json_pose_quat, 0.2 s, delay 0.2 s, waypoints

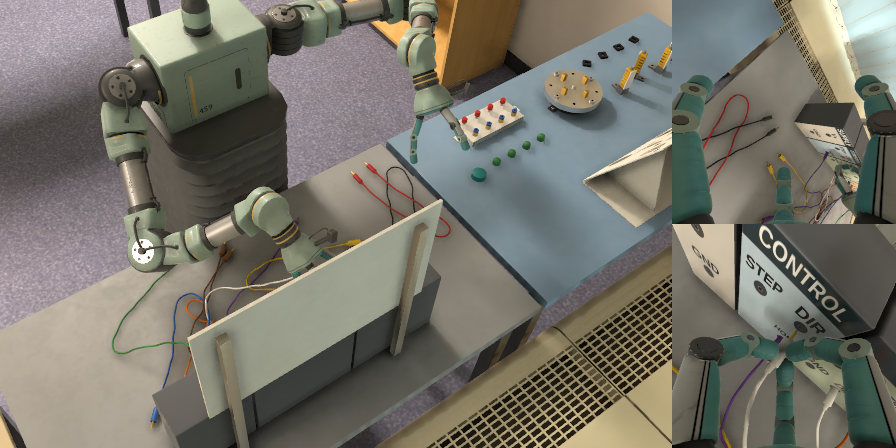R 626 -29 976, 69 25 -68, 31 -95 -2, 10, tips 0 -14 132, 9 5 132, -11 8 132. L 509 381 1099, 73 -9 -67, 67 -6 74, 142, tips 0 82 147, 71 -41 147, -71 -41 147. Base. Camera 1300 -538 2317, -49 37 -79, 57 82 3
{"right": {"position": [0.626, -0.029, 0.976], "rotation": [0.074, -0.905, -0.141, -0.395], "gripper": 0.010, "thumb": [0.000, -0.014, 0.132], "index": [0.009, 0.005, 0.132], "middle": [-0.011, 0.008, 0.132]}, "left": {"position": [0.509, 0.381, 1.099], "rotation": [0.304, 0.680, 0.613, 0.266], "gripper": 0.142, "thumb": [0.000, 0.082, 0.147], "index": [0.071, -0.041, 0.147], "middle": [-0.071, -0.041, 0.147]}, "base": [0.000, 0.000, 0.000]}

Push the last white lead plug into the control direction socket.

{"right": {"position": [0.629, -0.029, 0.977], "rotation": [0.076, -0.903, -0.139, -0.399], "gripper": 0.000, "thumb": [0.000, -0.007, 0.127], "index": [0.009, 0.006, 0.132], "middle": [-0.004, -0.002, 0.124]}, "left": {"position": [0.509, 0.380, 1.099]}, "base": [0.000, 0.000, 0.001]}
